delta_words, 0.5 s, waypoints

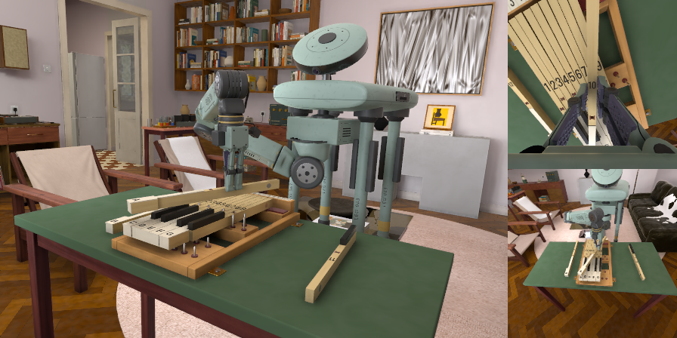R -50 207 913, 3 100 2, 56 0 -83, 14. Base. Camera 1229, 1 18 98, 100 -4 0

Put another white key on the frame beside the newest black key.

R right 42 down 11 near 15 ccw 24 close 14 B500500500
